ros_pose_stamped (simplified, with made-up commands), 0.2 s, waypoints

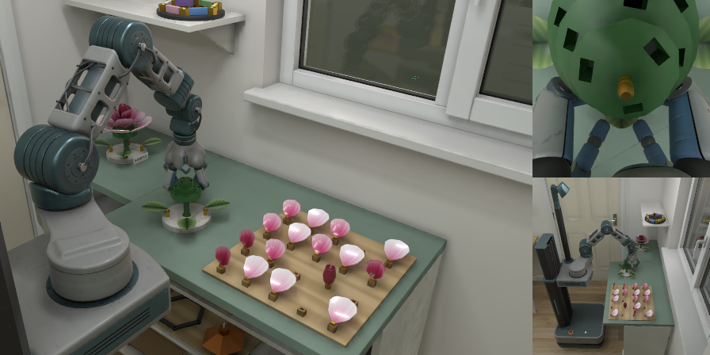R 546 246 54, 10 11 -99, -1 99 11, 56, tips 0 -38 158, 37 0 157, 0 37 158, -37 0 157. Base. Camera -369 -664 771, 73 51 -47, 59 -81 4
pose: {position: {x: 0.5462, y: 0.2463, z: 0.0539}, orientation: {x: -0.001, y: 0.997, z: 0.054, w: 0.051}}
gripper: {position: 0.0560}
thumb: {thumb_x: 0.0000, thumb_y: -0.0376, thumb_z: 0.1578}
index: {index_x: 0.0373, index_y: 0.0000, index_z: 0.1575}
middle: {middle_x: 0.0000, middle_y: 0.0373, middle_z: 0.1575}
ring: {ring_x: -0.0367, ring_y: 0.0000, ring_z: 0.1571}
base: {forward: 0.0000, left: 0.0000, turn_left: 0.000}

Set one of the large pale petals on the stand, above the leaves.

pose: {position: {x: 0.5482, y: 0.2485, z: 0.0657}, orientation: {x: -0.001, y: 0.997, z: 0.054, w: 0.051}}
gripper: {position: 0.0558}
thumb: {thumb_x: 0.0000, thumb_y: -0.0377, thumb_z: 0.1578}
index: {index_x: 0.0370, index_y: 0.0000, index_z: 0.1575}
middle: {middle_x: 0.0000, middle_y: 0.0375, middle_z: 0.1575}
ring: {ring_x: -0.0367, ring_y: 0.0000, ring_z: 0.1570}
base: {forward: 0.0001, left: 0.0000, turn_left: 0.000}
